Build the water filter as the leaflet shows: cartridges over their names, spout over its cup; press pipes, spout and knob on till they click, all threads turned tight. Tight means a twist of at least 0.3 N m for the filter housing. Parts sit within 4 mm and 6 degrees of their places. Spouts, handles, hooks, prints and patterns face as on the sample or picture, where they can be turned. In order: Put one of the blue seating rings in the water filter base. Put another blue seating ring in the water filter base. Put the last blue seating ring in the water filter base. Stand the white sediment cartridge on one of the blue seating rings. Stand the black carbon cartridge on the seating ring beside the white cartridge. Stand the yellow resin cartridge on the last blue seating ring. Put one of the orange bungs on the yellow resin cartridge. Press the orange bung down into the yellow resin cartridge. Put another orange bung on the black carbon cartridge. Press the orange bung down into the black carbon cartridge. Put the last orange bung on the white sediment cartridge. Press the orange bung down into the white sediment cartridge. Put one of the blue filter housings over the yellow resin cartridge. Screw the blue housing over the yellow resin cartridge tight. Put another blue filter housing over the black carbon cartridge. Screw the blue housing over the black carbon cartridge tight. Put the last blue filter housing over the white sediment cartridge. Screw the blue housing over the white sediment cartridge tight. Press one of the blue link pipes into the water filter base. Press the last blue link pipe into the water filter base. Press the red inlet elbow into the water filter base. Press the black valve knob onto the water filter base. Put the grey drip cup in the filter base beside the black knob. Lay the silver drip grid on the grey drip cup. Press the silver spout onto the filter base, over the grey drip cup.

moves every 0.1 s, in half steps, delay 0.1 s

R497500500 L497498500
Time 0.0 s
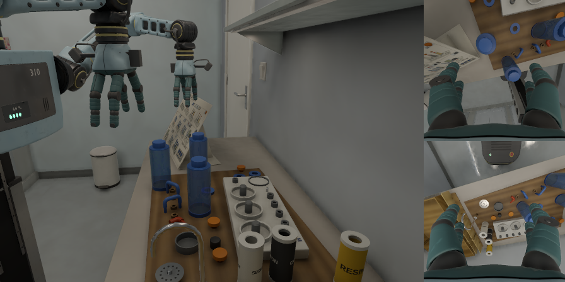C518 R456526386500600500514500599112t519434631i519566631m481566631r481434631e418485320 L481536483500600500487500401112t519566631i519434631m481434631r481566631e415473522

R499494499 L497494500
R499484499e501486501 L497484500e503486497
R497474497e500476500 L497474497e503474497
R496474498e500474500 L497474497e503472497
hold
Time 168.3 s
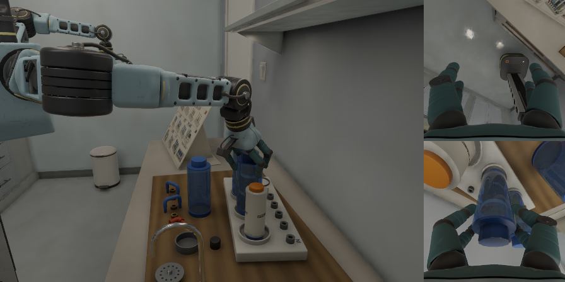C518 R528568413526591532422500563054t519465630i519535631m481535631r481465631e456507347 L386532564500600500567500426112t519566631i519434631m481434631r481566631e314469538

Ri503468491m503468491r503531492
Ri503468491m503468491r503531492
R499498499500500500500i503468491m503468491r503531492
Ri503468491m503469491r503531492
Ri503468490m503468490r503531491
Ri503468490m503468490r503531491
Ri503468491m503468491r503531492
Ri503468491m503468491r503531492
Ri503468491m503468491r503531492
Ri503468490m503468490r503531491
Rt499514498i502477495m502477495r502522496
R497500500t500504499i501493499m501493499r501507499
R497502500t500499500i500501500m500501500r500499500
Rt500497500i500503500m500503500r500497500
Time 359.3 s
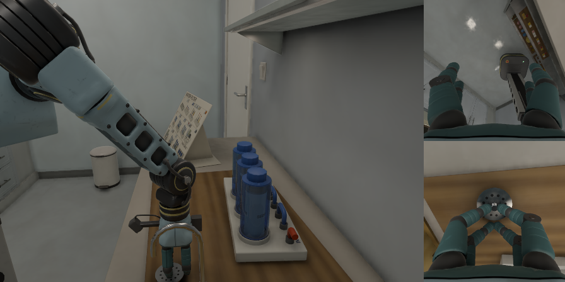C518 R485606365500600500489500599007t518489630i519512630m481505631r481493631e446491337 L354532553500600500584500446112t519566631i519434631m481434631r481566631e292469510

Ri500487495
Ri500488495
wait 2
R500464503500502500500
R504428510500510500500e456468491
R517392533500532500500e455466493
R532378561500558500500
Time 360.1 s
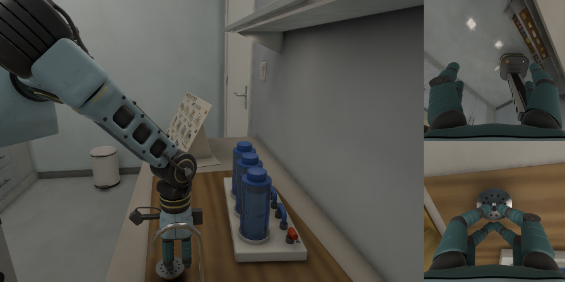C518 R486600366500600500492500600006t518489630i519511630m481505631r481493630e444490337 L355532553500600500584500446112t519566631i519434631m481434631r481566631e292469510

R548382587501580499500
R558392604501594499500
R562400611503598500500
R563404616503596500500
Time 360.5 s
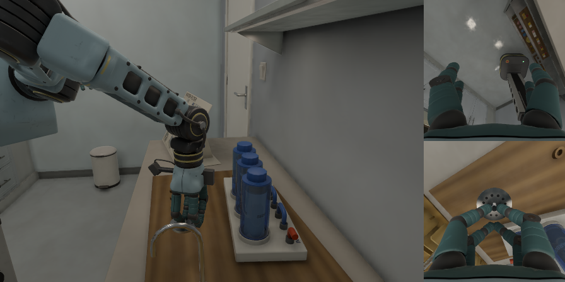C518 R493582379501600499533500594006t518489630i519511630m481505631r481493630e443486337 L354532553500600500584500446112t519566631i519434631m481434631r481566631e292468510

R563406616503592500500
R563408618503590500500e583530540
R565410620501590499500e590538547
R566412621501590499500
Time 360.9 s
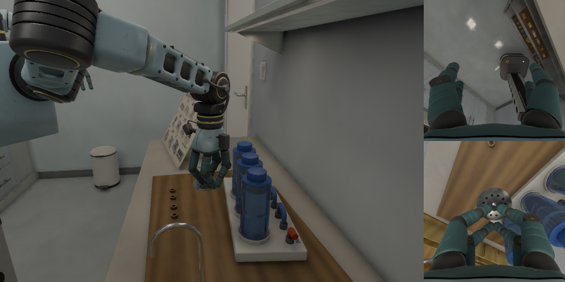C518 R504568397500600499575500566006t518489630i519511630m481505631r481493630e454488342 L355532553500600500584500446112t519566631i519434631m481434631r481566631e292469510

R567416623501590499500
R570422626501592499500
R573432629501594499500
R576444632501596499500
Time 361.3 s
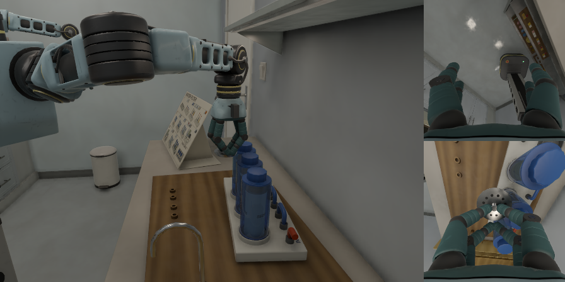C518 R515555417500600499597500523006t518489630i519511630m481505631r481493630e469496352 L355532553500600500584500446112t519566631i519434631m481434631r481566631e292469510

R581462635504596499500
R582484639503596497500
R581518638501598499500
R576554632500602500500e529554672
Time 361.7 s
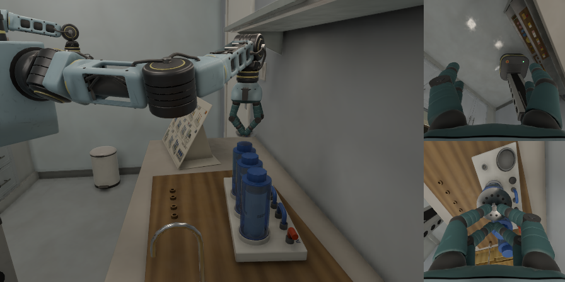C518 R529549438500600500596500472006t518489630i519511630m481505631r481493630e484512374 L355532553500600500584500446112t519566631i519434631m481434631r481566631e291469510

R559596611499606499500
R545628587499606496500
R528650553499588496500
R516658529502564496500
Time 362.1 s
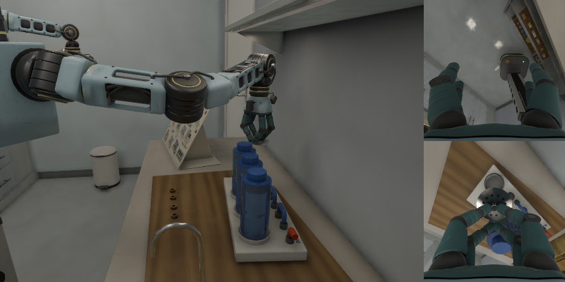C518 R539565455499600499566500425006t518489630i519511630m481505631r481493630e488520398 L355532553500600500584500446112t519566631i519434631m481434631r481566631e291469510

R507650510502534496500
R500628500502512496500
R497586497
R496546498
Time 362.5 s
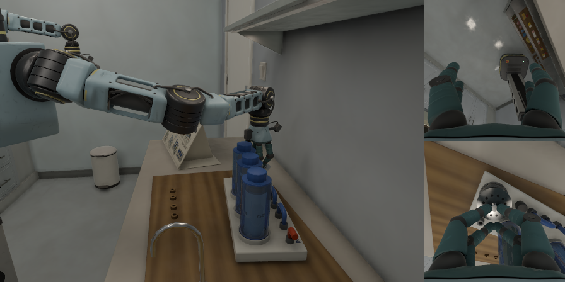C518 R540587457500600500550500413006t518489630i519511630m481505631r481493630e486528404 L355532553500600500584500446112t519566631i519434631m481434631r481566631e291469510

hold
hold
R497500497
hold
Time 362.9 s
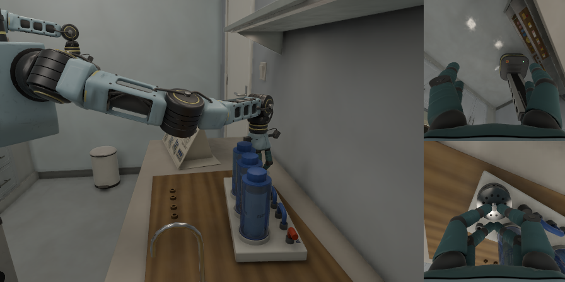C518 R540591458501600500550500413006t518489630i519511630m481505631r481493630e485530404 L354532553500600500584500446112t519566631i519434631m481434631r481566631e291469510

R497500497500498500500
R494500497
R493504498499498501500
R493510498
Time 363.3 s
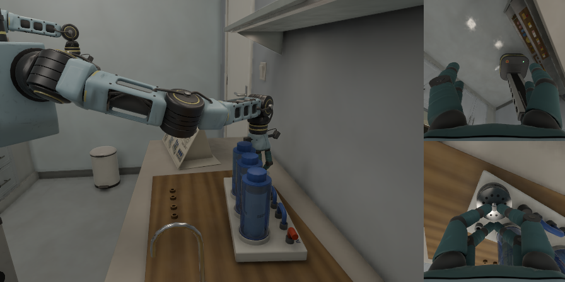C518 R540592457501600500551500414006t518489630i519511630m481505631r481493630e485530404 L355532553500600500584500446112t519566631i519434631m481434631r481566631e291469510

R496516498
R496518498
R497516497
hold
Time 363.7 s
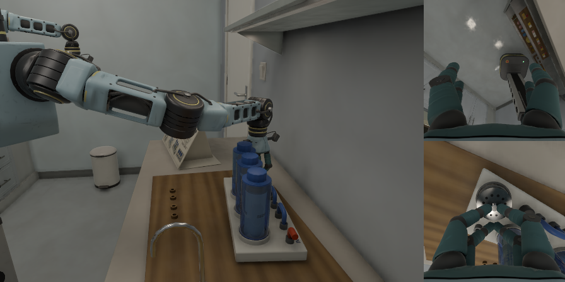C518 R540594457500600499551500414006t518489630i519511630m481505631r481493630e485531404 L355532553500600500584500446112t519566631i519434631m481434631r481566631e291469510

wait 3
Rt500506498i500490496m500490495r500509496
Rt500502500i500497499m500497499r500503499
Rt500499500i500501500m500501500r500499500
Rt500497500i500503500m500503500r500497500
Rt500495500i500505500m500505500r500495500
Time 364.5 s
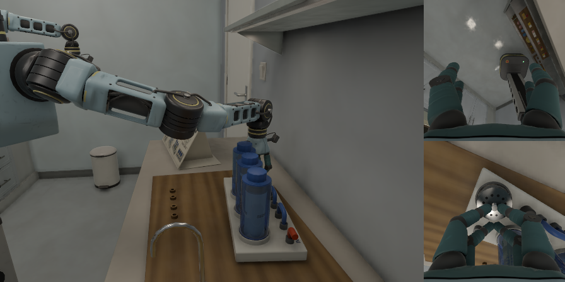C518 R540595457500600500551500414008t518488630i519513630m481506631r481492631e484532404 L354532553500600500584500446112t519566631i519434631m481434631r481566631e291469510

Rt500492500i500507500m500511500r500492500
Rt500492501i500508501r500492500
Rt500492501i500508501m500508500
Rt500494501i500507501
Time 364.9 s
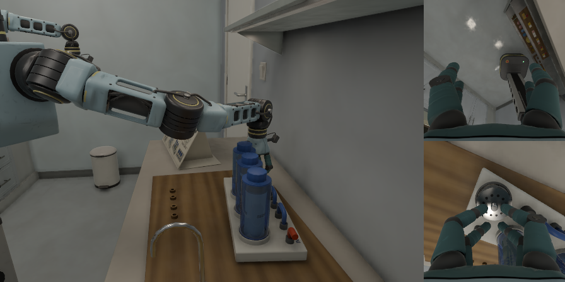C518 R540595457500600500551500414021t518481630i519519630m481515631r481485631e484532404 L354532553500600500584500446112t519566631i519434631m481434631r481566631e291469510

Rt500499501i500501501
Rt500503500i500495499m500495498r500505499
Rt500507498i500488497m500489496r500510497
Rt500510497i500484495m500485495r500514495
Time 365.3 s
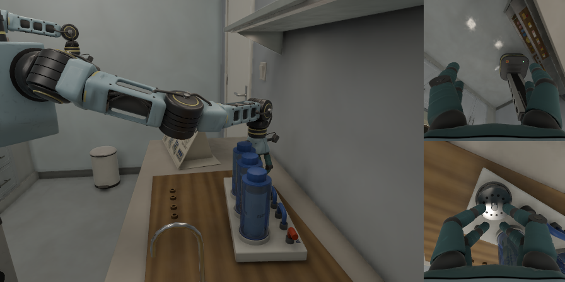C518 R539595457500600500551500414023t518480631i519520631m481516630r481485630e484532404 L354532553500600500584500446112t519566631i519434631m481434631r481566631e291469510

R499500499m500489496
Rt500497502i500505503m500509503r500492503
Ri500509504r500489504
Rt500495503i500510504
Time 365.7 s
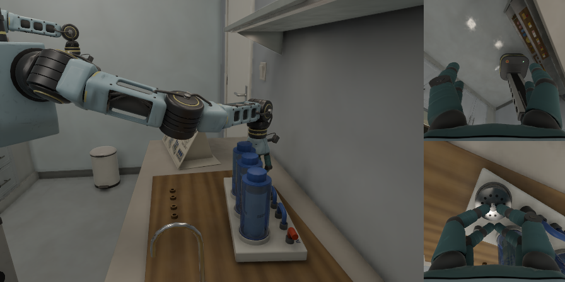C518 R540595457500600499551500414011t518485630i519512629m481510629r481490629e484532405 L355532553500600500584500446112t519566631i519434631m481434631r481566631e291469510

Rt500496502i500506501
Rt500497502i500505501
Rt500495501i500505500m500502500r500497500
Ri500502500m500502500
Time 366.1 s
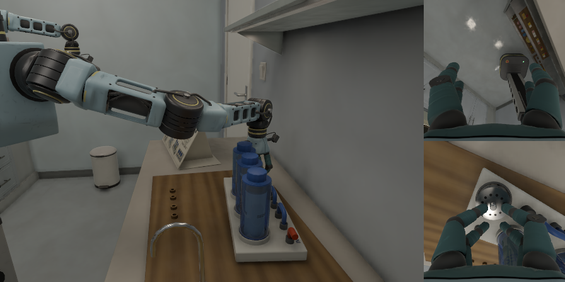C518 R540595457500600500551500414021t518482632i519519631m481518631r481483631e484532405 L354532553500600500584500446112t519566631i519434631m481434631r481566631e291469510

Ri500500499
Rt500496500
Ri500499500
Ri500499500
Rt500498500
Rt500499500
hold
Rt500502500i500496499m500496499r500505499
R497498500t500504499i500493498m500493498r500507498
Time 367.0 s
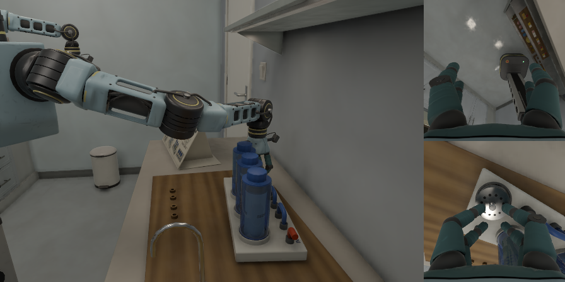C518 R540595457500600500551500414025t518478631i519520631m481519631r481480631e484532405 L354532553500600500584500446112t519566631i519434631m481434631r481566631e291469510

R488478505i500495499m500495499r500505499
R477456516t500501500i500501500m500501500r500499500
R439440540t500498501i500506501m500506501r500494501e505486485
R403432557t500497501
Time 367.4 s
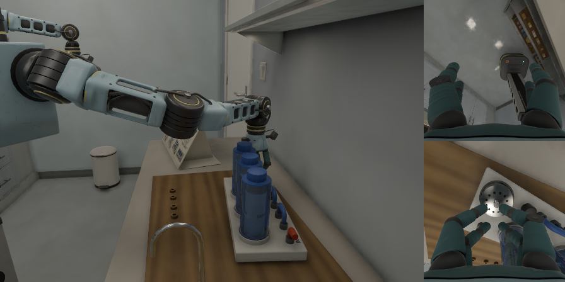C518 R538591459500600499551500414018t518481630i519516630m481515630r481485630e485531404 L355532553500600500584500446112t519566631i519434631m481434631r481566631e291469510

R374424540
R365416505
R370416457
R380422423
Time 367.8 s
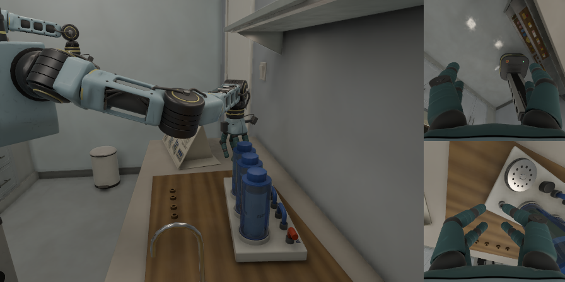C518 R520579465501600500551499414025t518479631i519520631m481520631r481480631e485529397 L354533553500600500584500446112t519566631i519434631m481434631r481566631e291469510

R400440421
R420456438
R449474463
hold
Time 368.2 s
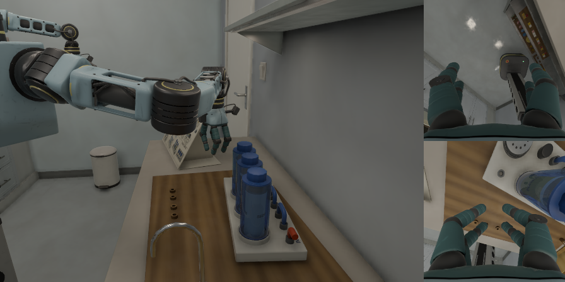C518 R504570454502600500551499414025t518479631i519521631m481520631r481480631e485522381 L354532552500600500584500446112t519566631i519434631m481434631r481566631e291469510

hold
hold
hold
hold
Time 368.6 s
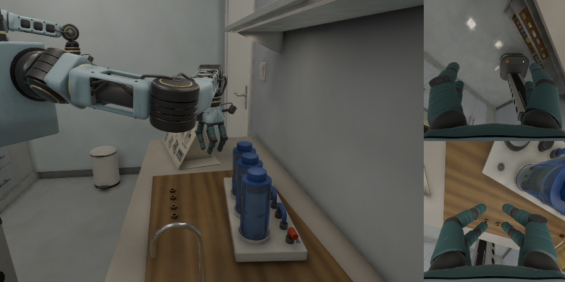C518 R502569453500600500551499414025t518479631i519521631m481520631r481480631e485520379 L355532553500600500584500446112t519566631i519434631m481434631r481566631e291469510

hold
hold
B500503493
B501508480
B501515464
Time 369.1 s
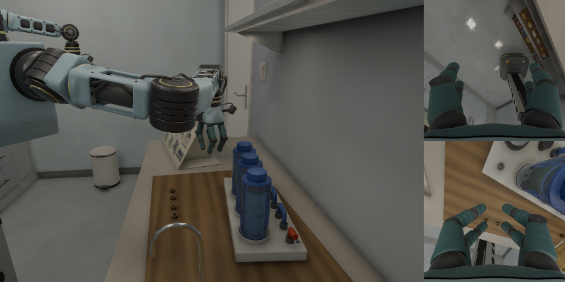C518 R502569452500600499550500414025t518479631i519521631m481520631r481480631e484520378 L355532553500600500584500445112t519566631i519434631m481434631r481566631e292469510

B502520451
B502524440
B503527431
B503530425
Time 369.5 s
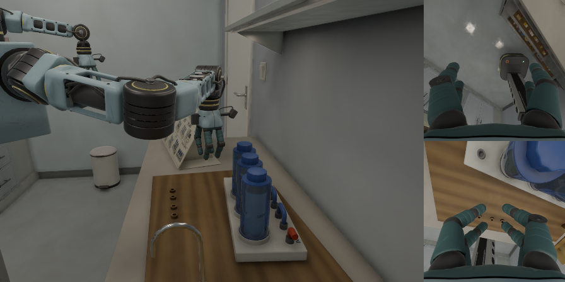C518 R500569438500600499539500408025t518479631i519521631m481520631r481480631e472520367 L367532557500600500576500435112t519566631i519434631m481434631r481566631e299469523

B504531423
B504530425
B503528429
B503525436
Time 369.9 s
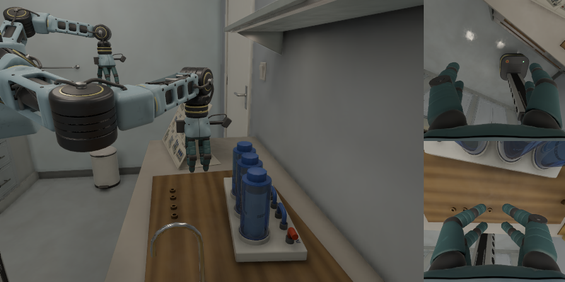C518 R492569416500600500518500402025t518479631i519521631m481520631r481480631e450520352 L388532561500600500560500420112t519566631i519434631m481434631r481566631e314469543

B502521446
B502517459
R499500499 B501511473
B500505487
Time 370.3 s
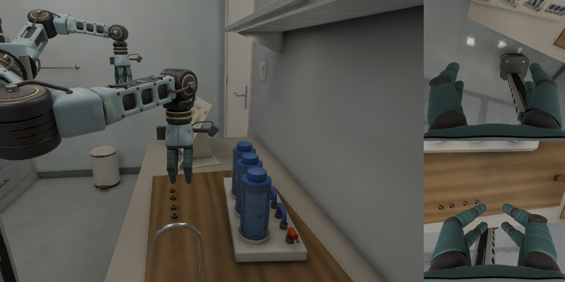C518 R483569401500600500502500400025t518479631i519521631m481520631r481480631e431520345 L404532561500600500546500411112t519566631i519434631m481434631r481566631e328469554

hold
hold
hold
hold
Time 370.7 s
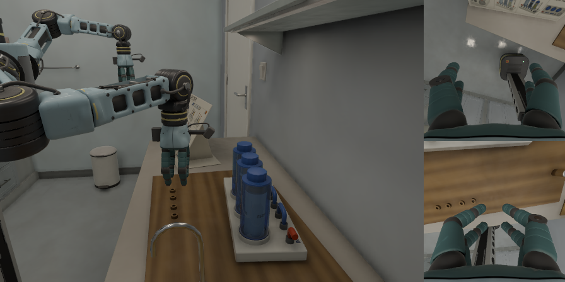C518 R482569398500600500499500400025t518479631i519521631m481520631r481480631e429520344 L407532560500600500544500410112t519566631i519434631m481434631r481566631e330469556

hold
R499480493
R501466475500498500500
R506466429500494500500
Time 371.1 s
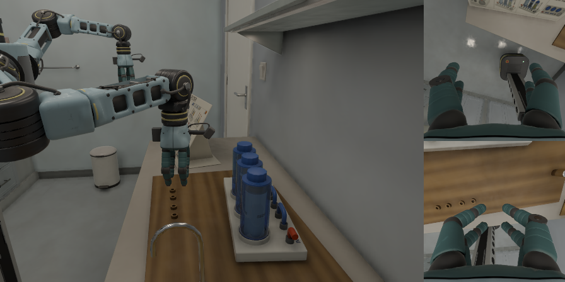C518 R482568398500600500499500400025t518479631i519521631m481520631r481480631e429520344 L407532560500600500544500410112t519566631i519434631m481434631r481566631e330469556

R511476386500490500500
R514478359500488500500
R514472351501488499500
R516470346501486499500
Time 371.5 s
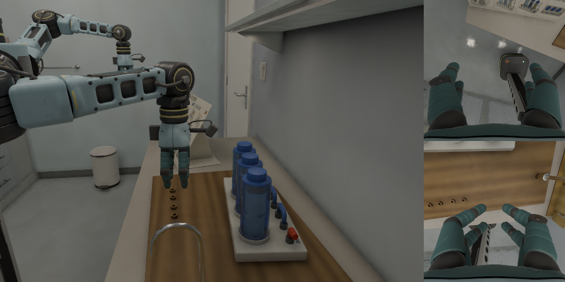C518 R484564384499600500504500400025t518479631i519521631m481520631r481480631e423513338 L407532560500600500544500410112t519566631i519434631m481434631r481566631e330469556

R516470346499486499500
R516462349499486499500
R514454359499488499500
R510472393499490499500
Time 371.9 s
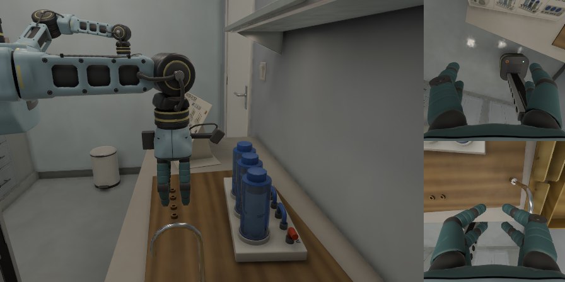C518 R486559360500600500511500401026t518479631i519521631m481520631r481480631e415502333 L407532560500600500544500410112t519566631i519434631m481434631r481566631e330469556

R504500434
R500514467
hold
hold
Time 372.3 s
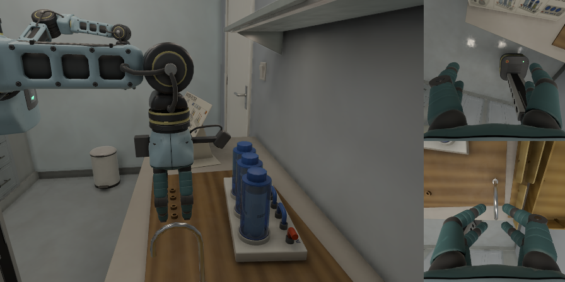C518 R488557346500600500515500401026t518479631i519521631m481520631r481480631e412500333 L407532560500600500544500410112t519566631i519434631m481434631r481566631e330469556

hold
hold
hold
R494508500501498499500
R492518500503498494500
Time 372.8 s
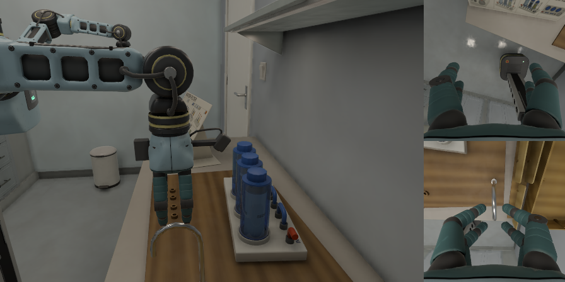C518 R488558346500600500515500401026t518479631i519521631m481520631r481480631e412499332 L407532560500600500544500410112t519566631i519434631m481434631r481566631e330469556

R492530500
R493536498
R496536498
R497532500t500505500i500496500m500496500r500504500
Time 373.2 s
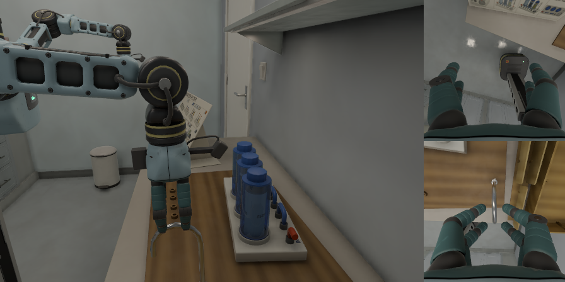C518 R487562345502600501516501401026t518479631i519521631m481520631r481480631e411498332 L407532560500600500544500410112t519566631i519434631m481434631r481566631e330469556

R499520501
Rt500505500m500496500r500504500
Rt500501500i500499500m500499500r500501500
Rt500504498i500494498m500494498r500506498
